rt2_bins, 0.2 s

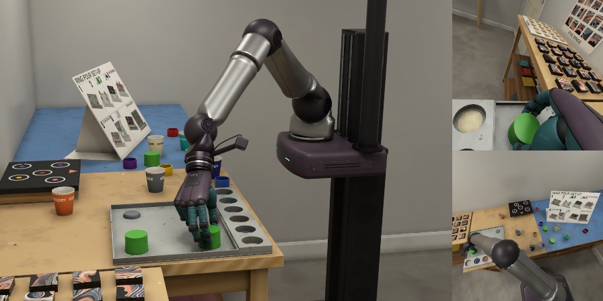R 466 542 872, -20 13 -97, 50 86 1, 42, tips 15 16 124, 24 73 125, 6 74 125, -10 42 56, -22 41 51. Base. Camera 686 1822 1399, -19 -95 -25, -98 19 1

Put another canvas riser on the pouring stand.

0 128 128 128 128 128 128 183 128 126 128 128 129 129 128 130 128 128 128 128 128 128 128 128 128 128
